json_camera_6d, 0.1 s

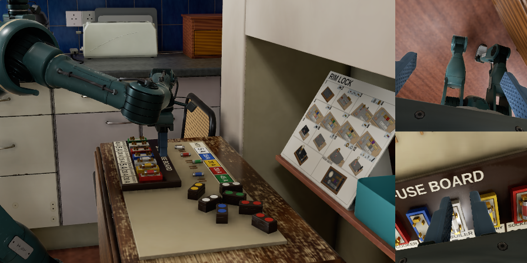R -101 55 1505, -1 96 27, 20 27 -94, 24. L -565 -255 1675, -1 96 27, 80 17 -57, 110. Base. Camera 1294, 1 -96 -27
{"right": {"position": [-0.101, 0.055, 1.505], "rotation": [0.979, -0.046, 0.197, 0.202, 0.266, -0.942], "gripper": 0.024}, "left": {"position": [-0.565, -0.255, 1.675], "rotation": [0.595, -0.216, 0.774, 0.803, 0.167, -0.572], "gripper": 0.110}, "base": [0.000, 0.000, 0.000]}

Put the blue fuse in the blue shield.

{"right": {"position": [-0.053, 0.066, 1.496], "rotation": [0.981, -0.044, 0.189, 0.193, 0.267, -0.944], "gripper": 0.024}, "left": {"position": [-0.565, -0.254, 1.675], "rotation": [0.595, -0.216, 0.774, 0.803, 0.167, -0.571], "gripper": 0.110}, "base": [0.000, 0.000, 0.000]}
